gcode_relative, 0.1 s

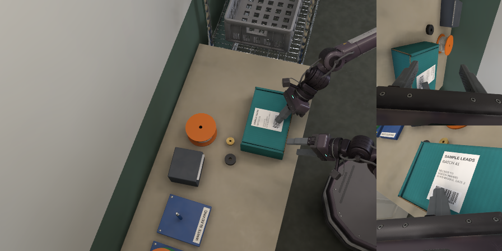R 550 87 97, 35 61 -71, 58 -74 -35, 0. L 457 197 176, 87 16 -47, 46 9 88, 77. Base. Camera 424 691 1441, 29 -30 -91, -88 -45 -14

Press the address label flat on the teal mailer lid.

T1 G91 G1 X-0.2 Y0.1 Z-4.6
T2 G91 G1 X0.5 Y0.2 Z-0.3
